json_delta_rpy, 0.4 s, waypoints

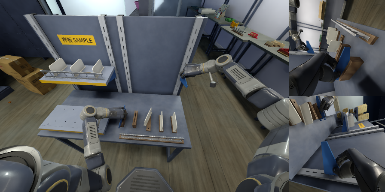R 706 -224 259, 60 9 -80, -4 100 8, 0, tips 15 39 124, 24 53 125, 6 53 125, -10 43 56, -22 42 51. L 479 193 72, 59 -8 -80, 4 100 -8, 0, tips 15 -40 124, 24 -54 125, 6 -54 125, -10 -40 64, -21 -39 58. Base. Camera 113 6 683, 67 6 -74, 8 -100 0

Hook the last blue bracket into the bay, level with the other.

{"right": {"position": {"x": -0.8, "y": -0.7, "z": -2.9}, "rotation": {"roll": -0.1, "pitch": 0.2, "yaw": 0.1}, "thumb": {"thumb_x": 1.0, "thumb_y": 8.0, "thumb_z": -2.0}, "index": {"index_x": -1.5, "index_y": -4.8, "index_z": -1.9}, "middle": {"middle_x": 0.0, "middle_y": -3.0, "middle_z": -1.0}, "ring": {"ring_x": -0.1, "ring_y": 0.2, "ring_z": -0.1}, "little": {"little_x": 0.5, "little_y": -0.4, "little_z": 0.3}}, "left": {"position": {"x": -0.1, "y": -0.5, "z": 2.4}, "rotation": {"roll": -0.1, "pitch": 0.0, "yaw": 0.0}, "thumb": {"thumb_x": 0.9, "thumb_y": -10.3, "thumb_z": -3.6}, "index": {"index_x": -1.0, "index_y": 4.4, "index_z": -1.7}, "middle": {"middle_x": -0.8, "middle_y": 6.1, "middle_z": -3.0}, "ring": {"ring_x": 0.1, "ring_y": 0.0, "ring_z": -5.1}, "little": {"little_x": 0.3, "little_y": -0.8, "little_z": -4.0}}}
